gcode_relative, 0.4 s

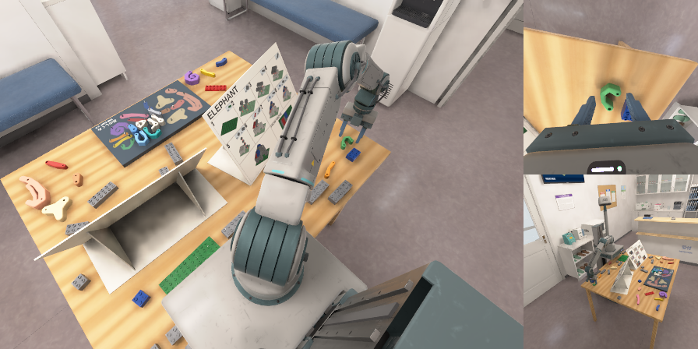R 202 -583 37, -6 20 -98, -96 -29 0, 56. Base. Head -44 58. Camera -27 102 788, 38 -37 -85, -69 -72 0

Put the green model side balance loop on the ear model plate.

G91 G1 X0.7 Y-0.1 Z-15.8 A0.0 B0.0 C0.0 S30.0
